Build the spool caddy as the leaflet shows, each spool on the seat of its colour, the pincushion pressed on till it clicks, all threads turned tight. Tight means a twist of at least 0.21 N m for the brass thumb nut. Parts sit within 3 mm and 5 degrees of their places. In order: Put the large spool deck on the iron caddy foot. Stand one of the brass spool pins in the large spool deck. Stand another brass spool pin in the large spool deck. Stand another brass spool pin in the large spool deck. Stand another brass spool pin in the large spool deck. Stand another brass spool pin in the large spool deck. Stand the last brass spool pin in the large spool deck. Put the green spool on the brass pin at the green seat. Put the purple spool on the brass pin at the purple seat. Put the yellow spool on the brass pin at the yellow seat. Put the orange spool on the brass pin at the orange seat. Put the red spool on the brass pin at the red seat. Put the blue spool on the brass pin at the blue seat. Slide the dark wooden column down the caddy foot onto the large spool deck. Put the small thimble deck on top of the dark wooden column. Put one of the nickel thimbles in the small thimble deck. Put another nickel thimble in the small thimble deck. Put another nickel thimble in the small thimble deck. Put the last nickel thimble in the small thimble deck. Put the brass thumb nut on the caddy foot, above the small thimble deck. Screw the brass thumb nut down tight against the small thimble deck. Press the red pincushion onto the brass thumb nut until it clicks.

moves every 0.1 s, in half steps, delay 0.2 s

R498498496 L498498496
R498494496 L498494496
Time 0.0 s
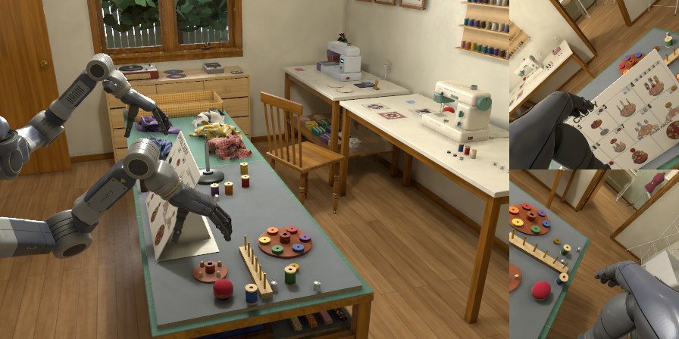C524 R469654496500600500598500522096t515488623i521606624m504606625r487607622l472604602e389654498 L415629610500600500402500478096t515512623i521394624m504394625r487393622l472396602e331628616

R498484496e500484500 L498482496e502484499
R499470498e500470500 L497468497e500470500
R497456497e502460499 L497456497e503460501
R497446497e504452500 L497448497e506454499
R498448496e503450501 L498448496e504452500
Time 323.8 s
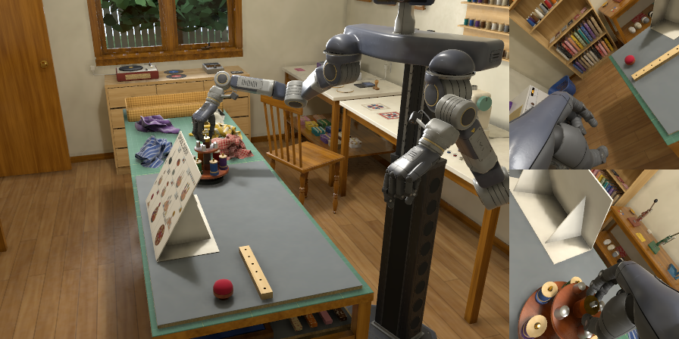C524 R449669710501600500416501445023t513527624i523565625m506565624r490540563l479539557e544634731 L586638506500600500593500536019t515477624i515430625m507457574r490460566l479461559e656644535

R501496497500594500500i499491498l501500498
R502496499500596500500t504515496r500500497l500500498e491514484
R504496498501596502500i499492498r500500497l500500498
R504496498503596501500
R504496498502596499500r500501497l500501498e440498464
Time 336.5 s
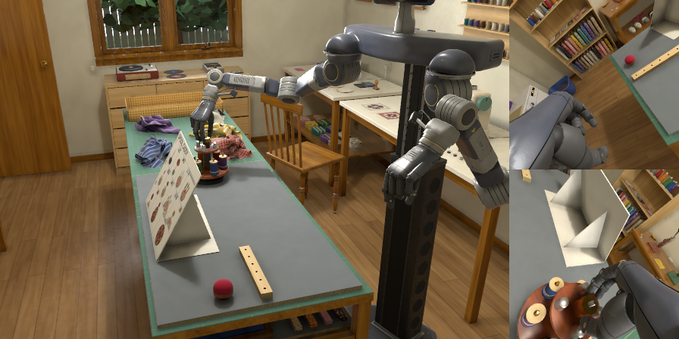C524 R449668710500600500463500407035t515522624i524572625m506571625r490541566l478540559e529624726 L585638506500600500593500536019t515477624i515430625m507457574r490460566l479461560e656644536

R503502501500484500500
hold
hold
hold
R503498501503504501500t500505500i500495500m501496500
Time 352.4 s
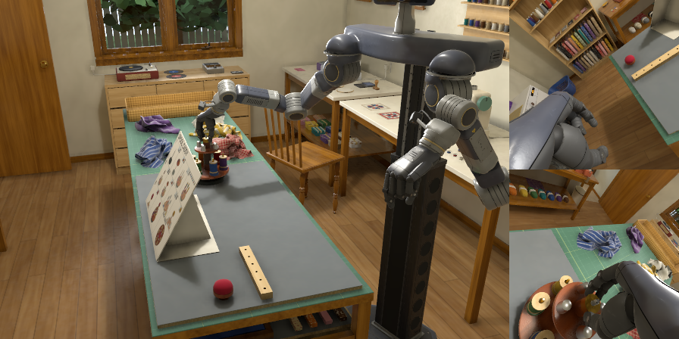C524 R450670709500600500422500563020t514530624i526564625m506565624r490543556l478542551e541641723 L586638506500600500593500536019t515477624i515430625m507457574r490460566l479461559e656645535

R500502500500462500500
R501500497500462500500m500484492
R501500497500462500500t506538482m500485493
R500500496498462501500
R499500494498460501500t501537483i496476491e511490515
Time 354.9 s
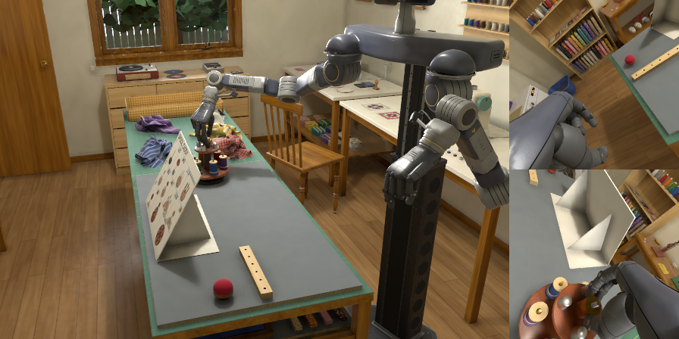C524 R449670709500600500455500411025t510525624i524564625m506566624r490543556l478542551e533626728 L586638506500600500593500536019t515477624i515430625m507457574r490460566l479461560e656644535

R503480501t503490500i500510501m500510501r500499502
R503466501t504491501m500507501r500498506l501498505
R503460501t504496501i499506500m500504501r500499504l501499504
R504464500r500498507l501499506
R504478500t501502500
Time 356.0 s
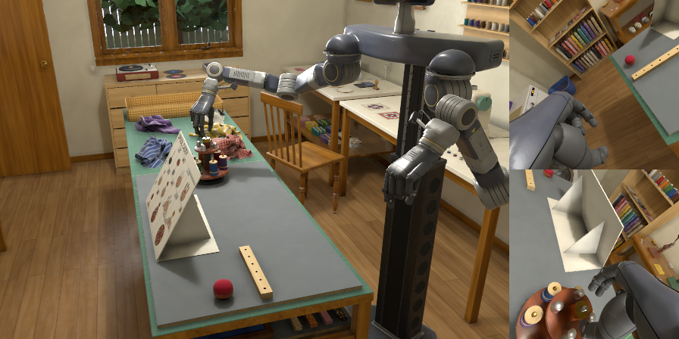C524 R449662709500600500454500411044t515517624i524576625m506576625r490540566l478539559e533624730 L585638506500600500593500536019t515477624i515430625m507457574r490460566l479461560e656644535

Rt553550477i503555482m499554494r497527549l497508530
Rt538565460i502550476m498560485r492578547l487541544
Rt499566454i501531481m498548480r493599518l478575525
Rt486544467i500512490r496577488l482574498
Rt490519485i500507493m500511491l493538490
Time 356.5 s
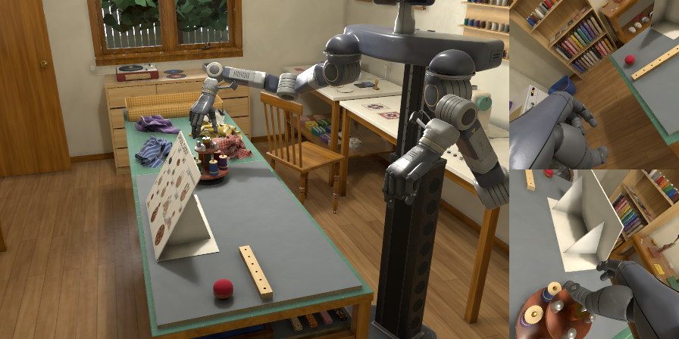C524 R449662709500600500454500411046t573572597i527632607m505633619r485585621l471558600e533624730 L586638506500600500593500536019t515477624i515430625m507457574r490460566l479461559e656644535

Rt497503498i501500500m500498502r500509492l500512492
Rt497492510i502491508m500451519r501479513l502494504
Rt489485517i502477518m500402498r505423512l508458511
Rt479479517i501474518m501403458r507399475l517425489
Rt479484510i501480512m502441441r506424445l516431462
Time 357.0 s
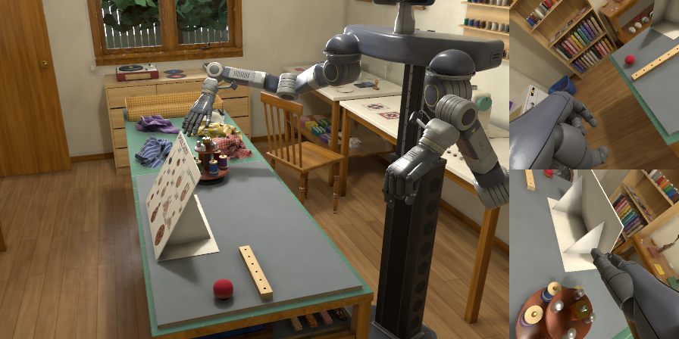C524 R449661709500600500454500411014t556599581i528635606m504621623r483629611l460612595e533624730 L586638506500600500593500536019t515477624i515430625m507457574r490460566l479461559e656644535

Ri500489506m501484459r503471444l515465451
Rt493498499i500495502l507494471
Rt499498500m500500493l501500492
R505496502t500497501m500501495r500500497l500500497
R515482513500498500500t500497501r500500499l500500498
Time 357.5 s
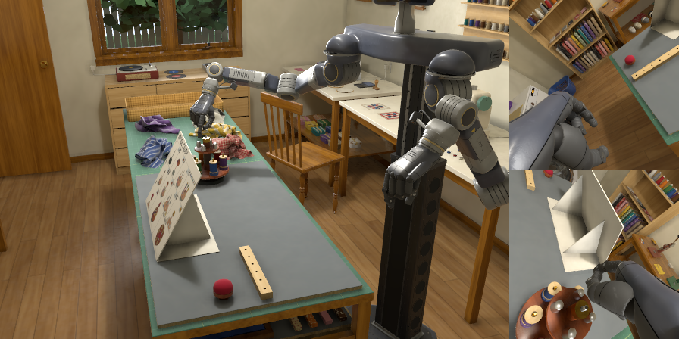C524 R449662709500600500454500411000t533581593i529610622m505539568r490538560l479537557e533624730 L586638506500600500593500536019t515477624i515430625m507457574r490460566l479461559e656644535

R529470529t500498501
R548488546500498500500t499500500l500501499e535500524
R560516560500496500500e548510524
R558536559e547520516
R549548550e539524509
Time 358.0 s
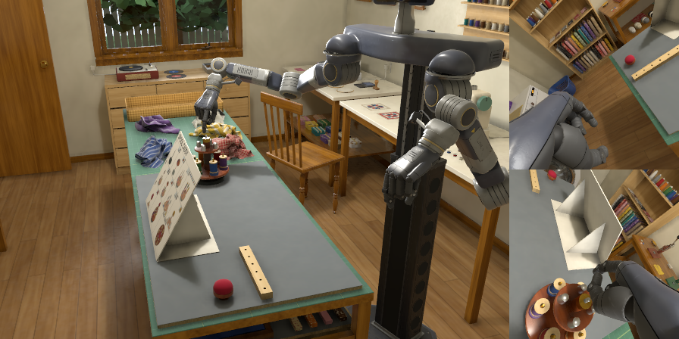C524 R457659717500600501455501411000t533578594i529610621m505540564r490538559l478537555e541624734 L585638506500600500593500536019t515477624i515430625m507457574r490460566l479461560e656644535

R541558543499498498500e532526503
R537564538500496500500e526526499
R532568532500496500500e523524496
R528572527e515522493
R523572520500498500500
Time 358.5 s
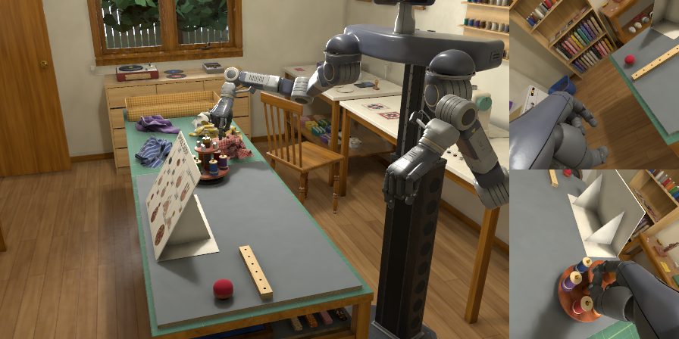C524 R468674729500600500458500409000t533578594i529610621m505540564r490538559l478538554e550631735 L585638506500600500593500536019t515477624i515430625m507457574r490460566l479461559e656644535

R515568513
R507554506500498500500
R503536503
R503516501
hold
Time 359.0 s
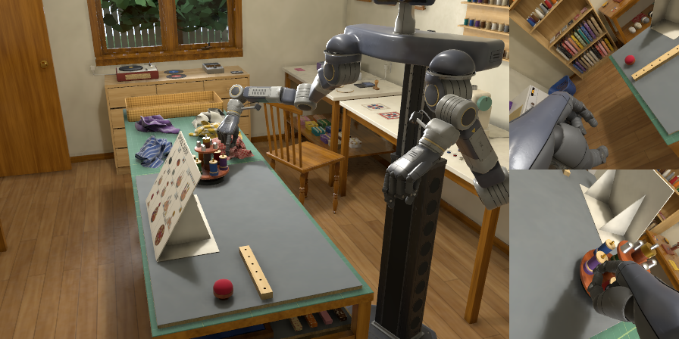C524 R472692733500600500460500409000t533578594i529610621m505540564r490538559l478538554e550636732 L586638506500600500593500536019t515477624i515430625m507457574r490460566l479461559e656644535

hold
hold
hold
R499506498
R497512497
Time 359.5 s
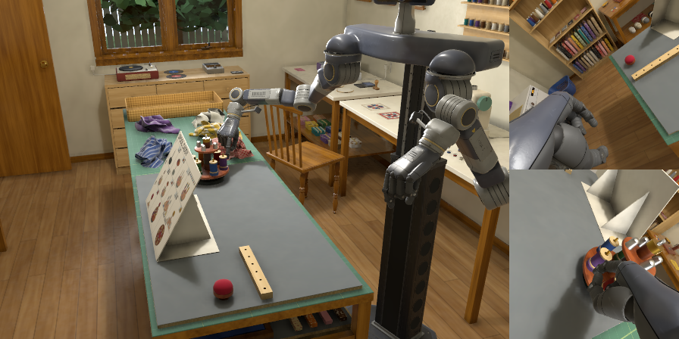C524 R472693733500600500460500409000t533578594i529610621m505540564r490538559l478538554e550636732 L586638506500600500593500536019t515477624i515430625m507457574r490460566l479461560e656644535

R495514498
R495512498
R497512497
R497512497
R497514499
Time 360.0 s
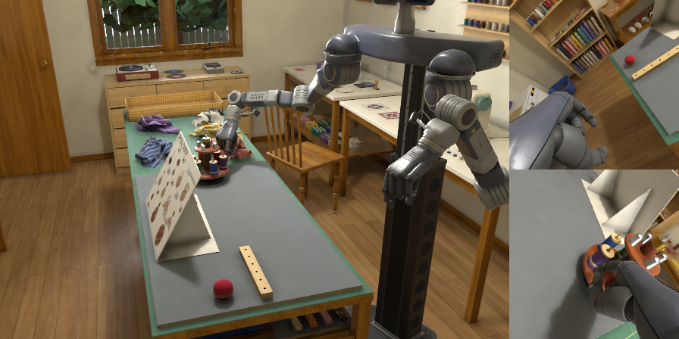C524 R471697732500600500460500409000t533578594i529610621m505540564r490538559l478538554e548637730 L585638506500600500593500536019t515477624i515430625m507457574r490460566l479461560e656644535

R498512501
R498508505
R498504510
R495502513
R494500511
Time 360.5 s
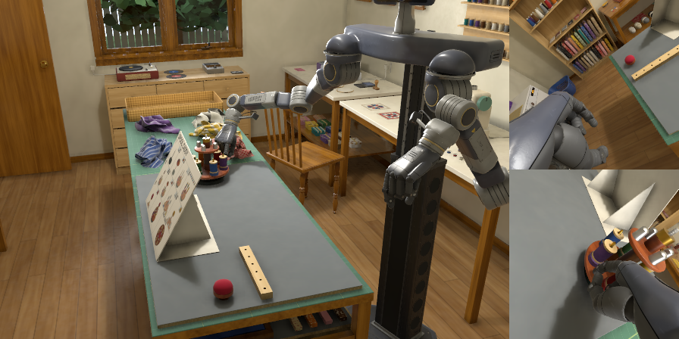C524 R469700733500600500459500409000t533578594i529610621m505540564r490538559l478538554e545636729 L585638506500600500593500536019t515477624i515430625m507457574r490460566l479461560e656644535

R496498506
hold
R503498501
hold
hold
R504496498
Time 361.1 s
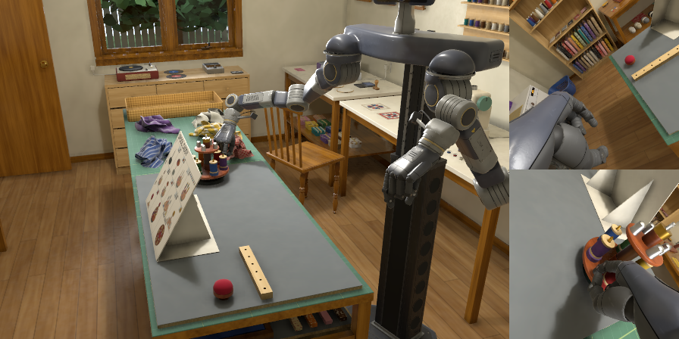C524 R468701735500600500460500409000t533578594i529610621m505540564r490538559l478538554e543635729 L585638506500600500593500536019t515477624i515430625m507457574r490460566l479461559e656644535

R506494495
R508496490
R511500486
R510504489
R505506496
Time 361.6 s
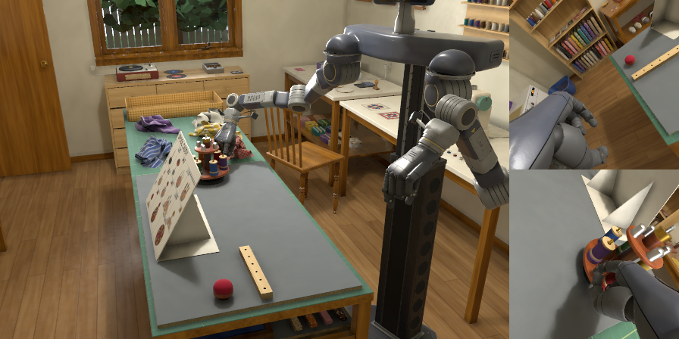C524 R469700733500600500459500409000t533578594i529610621m505540564r490538559l478538554e546637729 L585638506500600500593500536019t515477624i515430625m507457574r490460566l479461559e656644535

R501504502
R498500505
R496498511
R496500511
R496500511
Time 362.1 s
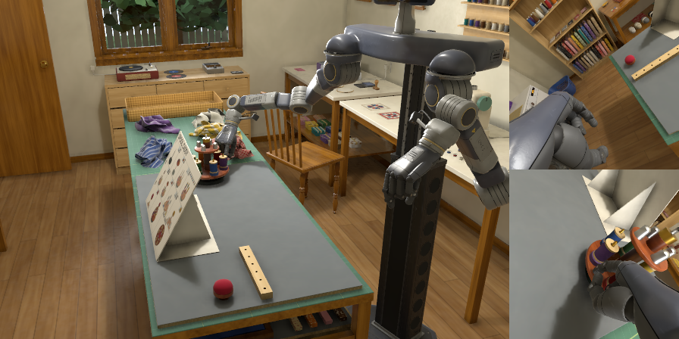C524 R470701733500600500460500409000t533578594i529610621m505540564r490538559l478538554e545636729 L586638506500600500593500536019t515477624i515430625m507457574r490460566l479461559e656644535

R496500511
hold
hold
Ri499498501
hold
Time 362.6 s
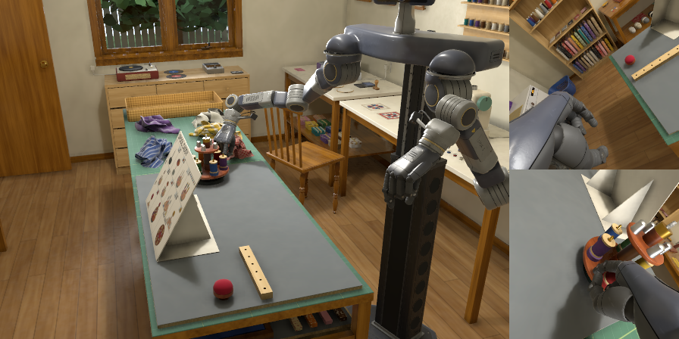C524 R468701735500600500460500409000t533578594i529611621m505540564r490538559l478538554e542635729 L586638506500600500593500536019t515477624i515430625m507457574r490460566l479461559e656644535

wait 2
R504502498
R505504496
R506502495
R507502492i500498500e511502506
R507502490
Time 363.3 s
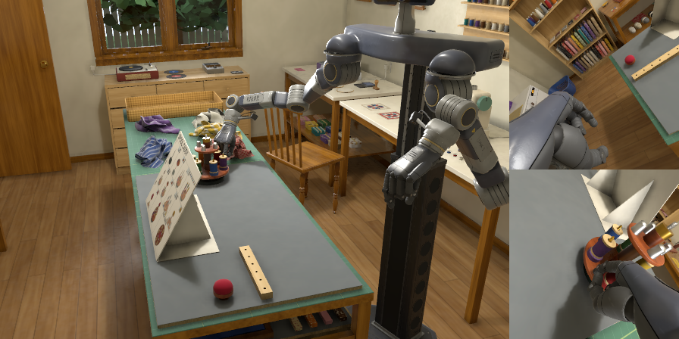C524 R469701735500600499459499409000t533578594i528610622m505540564r490538559l478538554e543636729 L586638506500600500593500536019t515477624i515430625m507457574r490460566l479461560e656644535

R506502493
R505502496502498499500
R505502498i501498500
hold
Ri502498501
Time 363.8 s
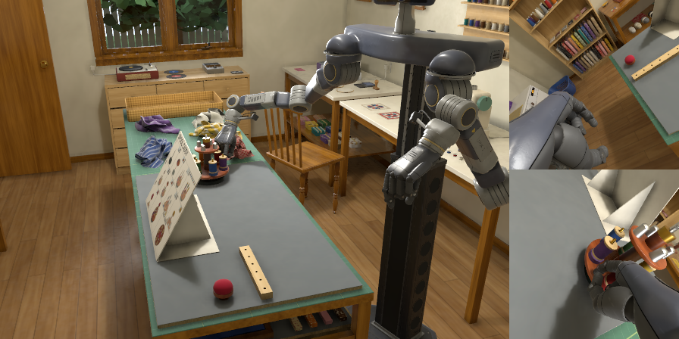C524 R469701733500600500460500408000t533578594i527609621m505540564r490538559l478538554e545636730 L586638506500600500593500536019t515477624i515430625m507457574r490460566l479461559e656644535

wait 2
R503502501
R500502504i502499501
R498502505
R499502507i501499501
R499502507
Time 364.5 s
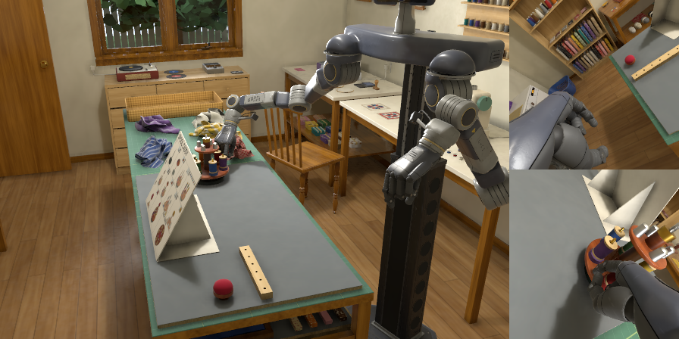C524 R469701734500600500460500408000t533578594i530610621m505540564r490538559l478538554e544635729 L586638506500600500593500536019t515477624i515430625m507457574r490460566l479461559e656644535

Ri499499500
Ri498499500
hold
R499500503i498497501
Ri498497502
